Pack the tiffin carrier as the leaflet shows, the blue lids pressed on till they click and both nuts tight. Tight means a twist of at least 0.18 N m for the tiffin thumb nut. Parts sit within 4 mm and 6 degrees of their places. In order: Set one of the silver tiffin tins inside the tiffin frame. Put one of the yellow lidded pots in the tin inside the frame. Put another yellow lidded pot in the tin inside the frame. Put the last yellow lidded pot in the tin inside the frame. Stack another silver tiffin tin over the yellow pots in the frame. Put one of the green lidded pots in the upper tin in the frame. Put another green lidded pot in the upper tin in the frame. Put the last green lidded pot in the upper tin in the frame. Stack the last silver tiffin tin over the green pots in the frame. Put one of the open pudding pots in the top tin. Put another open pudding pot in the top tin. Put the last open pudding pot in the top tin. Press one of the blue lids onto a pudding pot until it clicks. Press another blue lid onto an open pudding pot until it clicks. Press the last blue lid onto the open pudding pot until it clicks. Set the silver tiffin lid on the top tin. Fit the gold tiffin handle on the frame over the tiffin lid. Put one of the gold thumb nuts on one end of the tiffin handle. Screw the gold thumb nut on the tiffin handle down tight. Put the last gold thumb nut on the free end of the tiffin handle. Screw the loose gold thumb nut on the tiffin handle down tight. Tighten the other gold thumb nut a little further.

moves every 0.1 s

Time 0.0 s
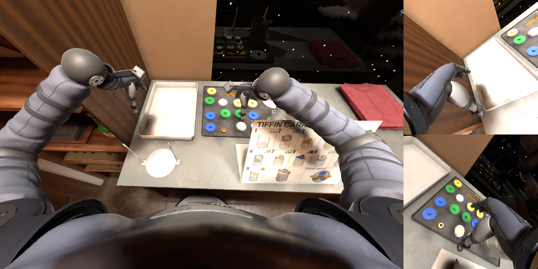C560 R538604345500600500499500600096t515488623i521606624m504606625r487607622l472604602e608585291 L439593343500600500501500400096t515512623i521394624m504394625r487393622l472396602e378580279

hold
R502491503 L500495500
R505478508 L500486500
R508464514 L500478500
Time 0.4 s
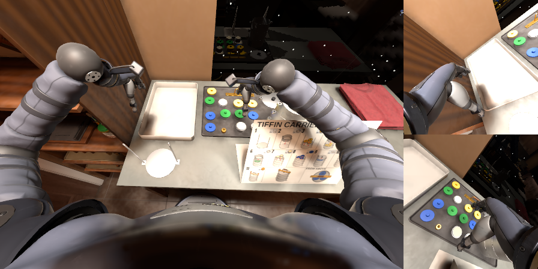C560 R539598347500600500499500600096t515488623i521606624m504606625r487607622l472604602e608583292 L439589344500600500501500400096t515512623i521394624m504394625r487393622l472396602e378579280

R510455517 L500472500
R511452518 L500470500e502483513
R511453518e497472515 L500471500e499478511
R509460515e501468511 L500475499e498479508
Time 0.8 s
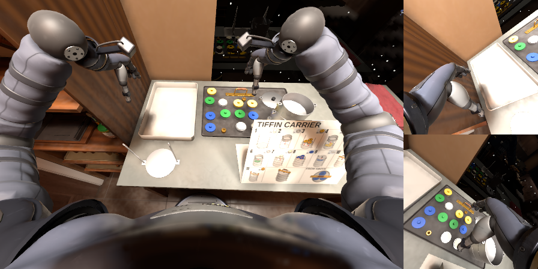C560 R544578355500600500499500600096t515488623i521606624m504606625r487607622l472604602e606573299 L439577343500600500501500400096t515512623i521394624m504394625r487393622l472396602e379572285

R507469511e502473508 L500481499e498483505
R504481507e501485504 L500489500e498489503
R502492503 L500495500e499496501
hold
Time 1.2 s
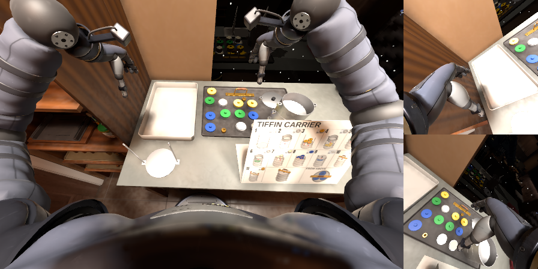C560 R545571357500600500499500600096t515488623i521606624m504606625r487607622l472604602e606565301 L439573343500600500501500400096t515512623i521394624m504394625r487393622l472396602e378567287

hold
hold
R500497500 L500498500
R500490500e500491500 L500491500e500491500
R500482500e500482500 L500482500e500482500
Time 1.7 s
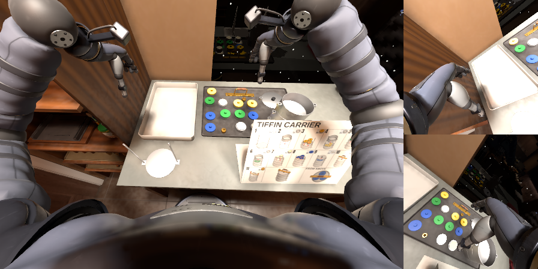C560 R545571357500600500499500600096t515488623i521606624m504606625r487607622l472604602e606564301 L439572343500600500501500400096t515512623i521394624m504394625r487393622l472396602e379566287

R500476499e500477500 L500475500e501477501
R500475499e499477501 L500474499e501477502
R500476500e499478501 L500476499e500478501
R500482500e500481500 L500482500e499480499
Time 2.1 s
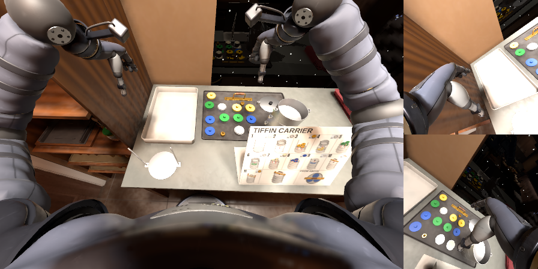C559 R545570357500600500499500600096t515488623i521606624m504606625r487607622l472604602e606565302 L439571343500600500501500400096t515512623i521394624m504394625r487393622l472396602e379567288

R500489500e501486498 L500489501e499485497
Re501494498
hold
hold
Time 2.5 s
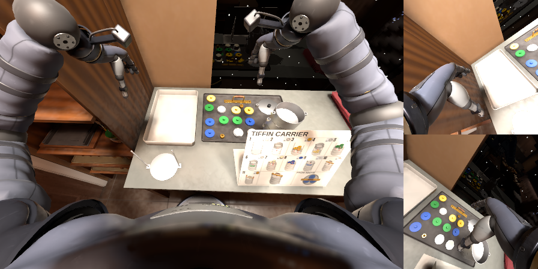C559 R545572357500600500499500600096t515488623i521606624m504606625r487607622l472604602e606566301 L439573344500600500501500400096t515512623i521394624m504394625r487393622l472396602e379568287

L500499500
hold
B498500497
B493500487
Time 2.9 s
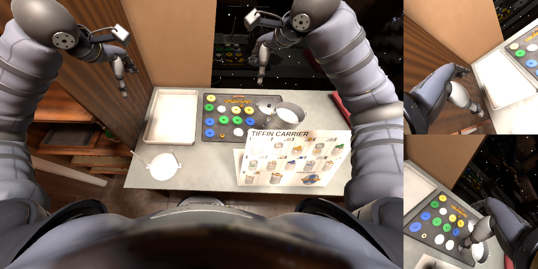C560 R545572357500600500499500600096t515488623i521606624m504606625r487607622l472604602e606566301 L439573343500600500501500400096t515512623i521394624m504394625r487393622l472396602e379568287

R500499499 B485500473
L502499498 B477501458
R503498496 L503498497 B469501446
B464502436
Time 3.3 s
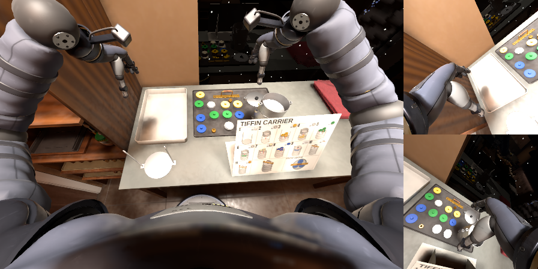C560 R545572357501600500499500600096t515488623i521606624m504606625r487607622l472604602e607566300 L439573343500600500501500400096t515512623i521394624m504394625r487393622l472396602e379568286

R502499497 L502498498 B460503430
B458503425
B457503426
B458503428
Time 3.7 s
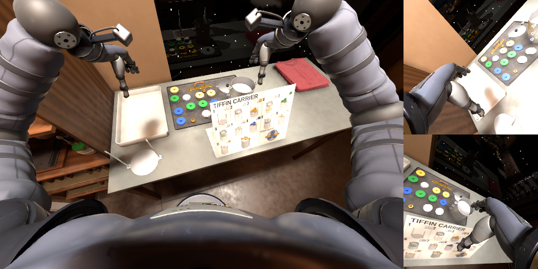C560 R546572357500600500499500600096t515488623i521606624m504606625r487607622l472604602e608566295 L440573344500600500501500400096t515512623i521394624m504394625r487393622l472396602e381568288

B461503432
B465502439
B470502450
L498501501 B477501462
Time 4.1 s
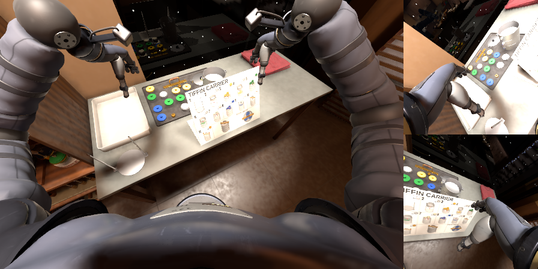C559 R546572357500600500499500600096t515488623i521606624m504606625r487607622l472604602e606566301 L440573344500600500501500400096t515512623i521394624m504394625r487393622l472396602e379568288

R497500502 L497501501 B486501475
B494500489
R497501503 L497502502 B502500493
B512500487
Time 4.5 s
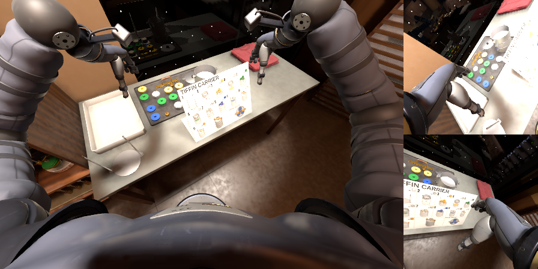C559 R545572357500600500499500600096t515488623i521606624m504606625r487607622l472604602e606566302 L439573344500600500501500400096t515512623i521394624m504394625r487393622l472396602e379568288

B521500475
L503500504 B529499464
R504502503 B537499454
B545498446
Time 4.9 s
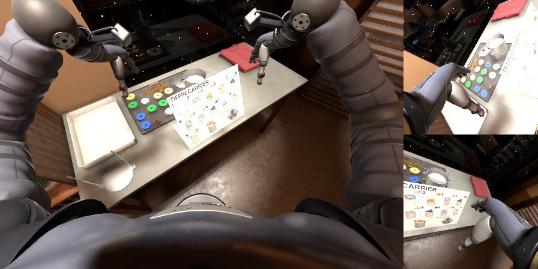C559 R545571357501600500499500600096t515488623i521606624m504606625r487607622l472604602e607566302 L439573344500600500501500400096t515512623i521394624m504394625r487393622l472396602e379568288

L502501502 B552497439
B558497432
B562496428
R502501501 B566495423
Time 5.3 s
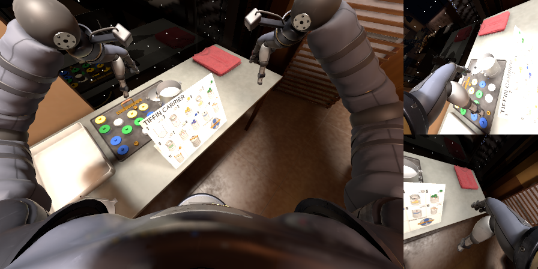C559 R546572357501600500499500600096t515488623i521606624m504606625r487607622l472604602e607566301 L440573344500600500501500400096t515512623i521394624m504394625r487393622l472396602e380568288

B569495420
B570495419
B570495418
B570494419
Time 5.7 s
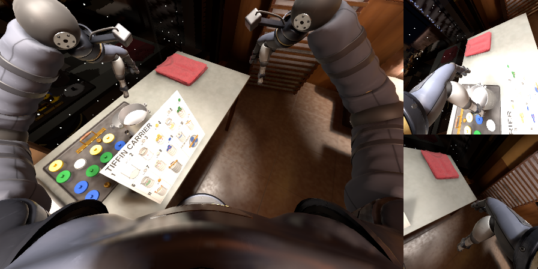C560 R546572357501600500499500600096t515488623i521606624m504606625r487607622l472604602e607566300 L440573344500600500501500400096t515512623i521394624m504394625r487393622l472396602e379568287

B568495422
B565495426
B560496432
B555496437
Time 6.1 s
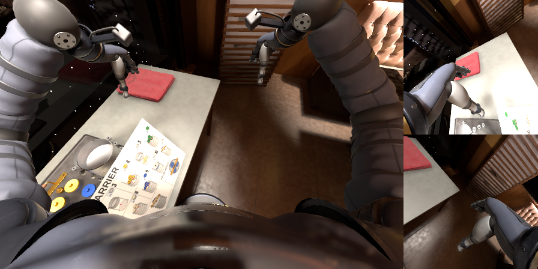C560 R546572357500600500499500600096t515488623i521606624m504606625r487607622l472604602e607566300 L440573343500600500501500400096t515512623i521394624m504394625r487393622l472396602e379568287

B549497445
B542497453
B534498463
R499499498 L499499497 B525498472
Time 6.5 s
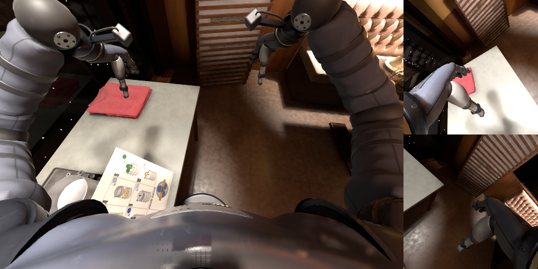C560 R546572357500600500499500600096t515488623i521606624m504606625r487607622l472604602e606566300 L440573343500600500501500400096t515512623i521394624m504394625r487393622l472396602e379568287

B516499483
R497498497 L498498496 B507499492
B502499500
L498499497 B500499504
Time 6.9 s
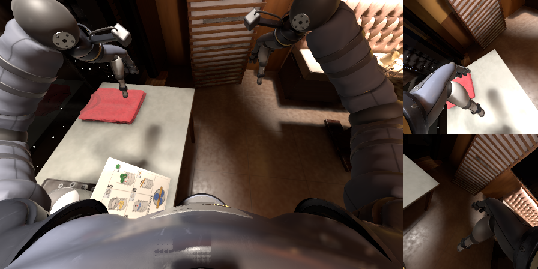C560 R545572357500600500499500600096t515488623i521606624m504606625r487607622l472604602e606566301 L439573343500600500501500400096t515512623i521394624m504394625r487393622l472396602e379568287

B500499508
B499499513
B500499518
B500499522
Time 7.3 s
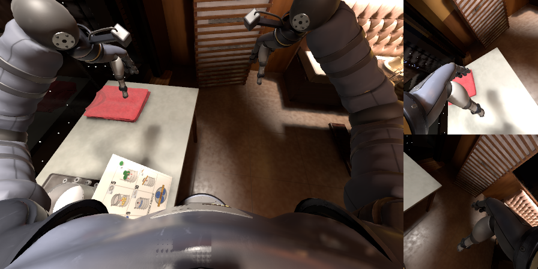C560 R545572357500600500499500600096t515488623i521606624m504606625r487607622l472604602e605566302 L439573343500600500501500400096t515512623i521394624m504394625r487393622l472396602e378568286

B500499527
L499500499 B500499532
B500499536
R499500500 B500499539
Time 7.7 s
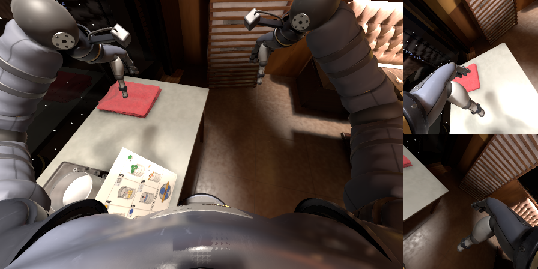C560 R545572357500600500499500600096t515488623i521606624m504606625r487607622l472604602e606566301 L439573343500600500501500400096t515512623i521394624m504394625r487393622l472396602e378568287

B500499543
L499499499 B500499547
B500499552
B501499555
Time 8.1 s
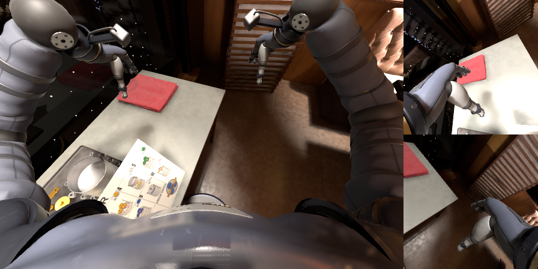C560 R545572357500600500499500600096t515488623i521606624m504606625r487607622l472604602e606566301 L439573343500600500501500400096t515512623i521394624m504394625r487393622l472396602e378568287

B501499559
B500499562
R499500500 B500499565
B501499567
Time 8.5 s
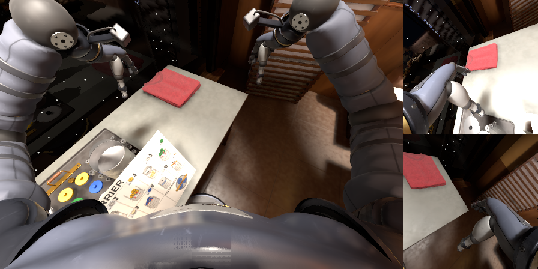C560 R545572357500600500499500600096t515488623i521606624m504606625r487607622l472604602e606566301 L439573343500600500501500400096t515512623i521394624m504394625r487393622l472396602e378568286

B501499571
B501499574
B501499576
L499500499 B501499578
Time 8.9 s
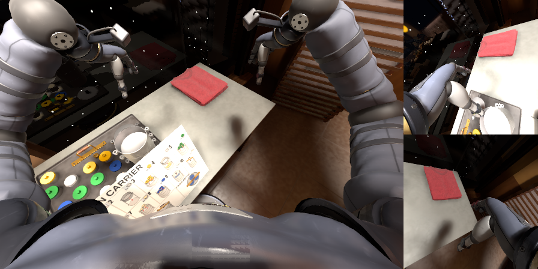C560 R545572357500600500499500600096t515488623i521606624m504606625r487607622l472604602e606566301 L439573343500600500501500400096t515512623i521394624m504394625r487393622l472396602e378568286

R500499500 B500499580
R500499500500499500500 B501499582
B501499583
B501499585
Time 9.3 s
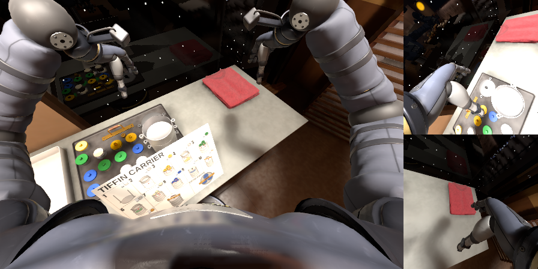C560 R545572358500600500498500600096t515488623i521606624m504606625r487607622l472604602e606566301 L439573343500600500501500400096t515512623i521394624m504394625r487393622l472396602e378568286

B501499586
R499500499 B501499587
B501498588
B501498589
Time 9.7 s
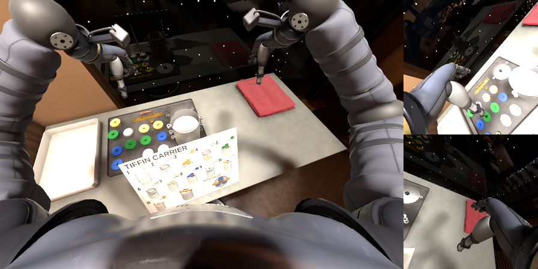C560 R544572358500600500498500600096t515488623i521606624m504606625r487607622l472604602e606566301 L439573343500600500501500400096t515512623i521394624m504394625r487393622l472396602e378568286

B502498589
B502498589
B502498589
B501498589
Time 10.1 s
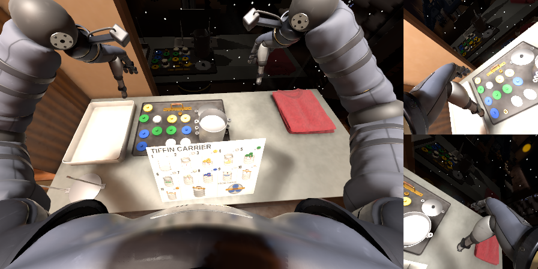C560 R544572358500600500498500600096t515488623i521606624m504606625r487607622l472604602e606566301 L439573343500600500501500400096t515512623i521394624m504394625r487393622l472396602e378568286

B501498589
B502498587
B502498586
B501498586
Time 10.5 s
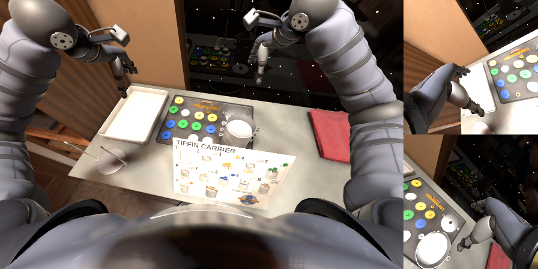C560 R544572358501600500498500600096t515488623i521606624m504606625r487607622l472604602e606566301 L439573343500600500501500400096t515512623i521394624m504394625r487393622l472396602e378568286

B501497585
B501497582
B501497580
B501497578
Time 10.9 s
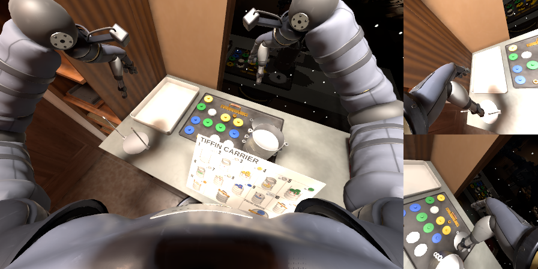C560 R544572358500600500498500600096t515488623i521606624m504606625r487607622l472604602e603566304 L439573343500600500501500400096t515512623i521394624m504394625r487393622l472396602e376568283

B501497575
B501497573
R501500499 B500497571
B500497568
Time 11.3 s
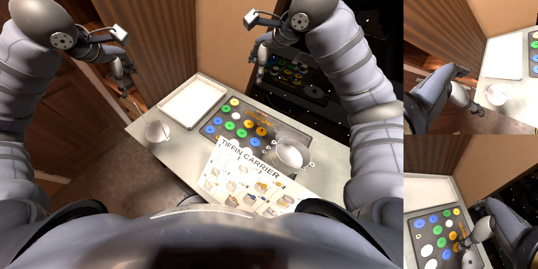C560 R545572358500600500498500600096t515488623i521606624m504606625r487607622l472604602e606566301 L439573343500600500501500400096t515512623i521394624m504394625r487393622l472396602e378568286

R500499499 B500497564
B501497561
R501500500 B500497558
L501500501 B500497555
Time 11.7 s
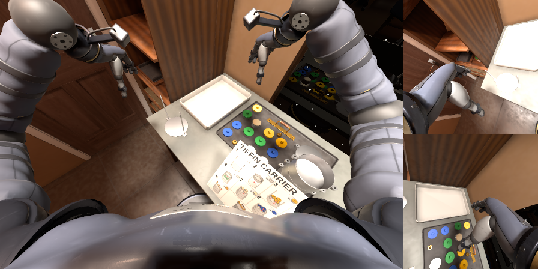C560 R545572358500600500498500600096t515488623i521606624m504606625r487607622l472604602e606566301 L439573343500600500501500400096t515512623i521394624m504394625r487393622l472396602e378568286

B500497551
B501497546
B501497543
R502500500 L502500500 B501497539
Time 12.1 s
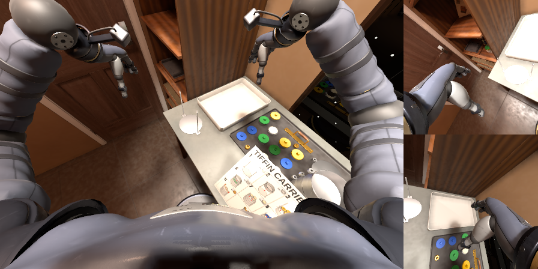C559 R545572358501600500498500600096t515488623i521606624m504606625r487607622l472604602e606566301 L439573343500600500501500400096t515512623i521394624m504394625r487393622l472396602e379568287

B502497536
B502497531
B502497528
B502497523
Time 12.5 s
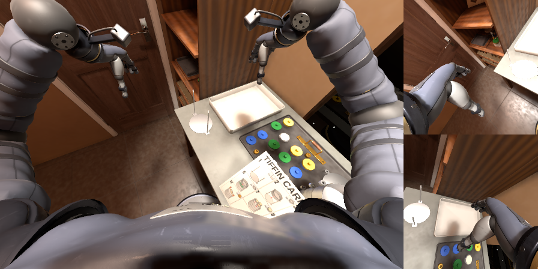C560 R545572358500600500498500600096t515488623i521606624m504606625r487607622l472604602e606566301 L439573343500600500501500400096t515512623i521394624m504394625r487393622l472396602e379568287

R500500499500501500500 B502497518
B502497515
R501500500 L501500500 B502497510
B502497505
